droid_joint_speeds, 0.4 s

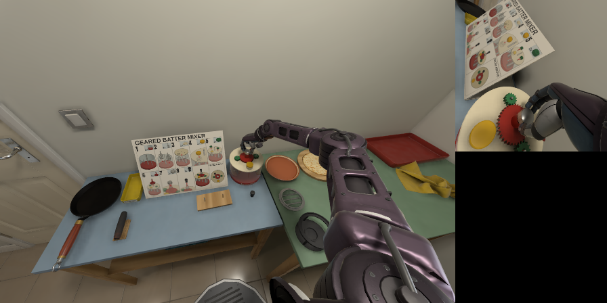R joints 79 52 -100 61 111 -36 -29, 606 -320 180, -1 0 -100, 88 47 -1, 26, tips 13 20 105, 20 59 105, 5 57 106, -8 34 55, -18 33 50. Torso joints 762. Base. Head -21 44. Camera 128 -33 707, 67 -25 -70, -36 -93 0

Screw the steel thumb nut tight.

[-0.22, -0.20, 0.57, -0.53, 0.15, -0.62, -1.00, 0.92, 0.000, 0.027, -0.009, -0.002, -0.012, -0.004, 0.000, -0.013, -0.006, 0.000, 0.000, 0.000, 0.000, 0.000, -0.003, -0.002, 0.000, 0.000, 0.000, 0.00, 0.00]
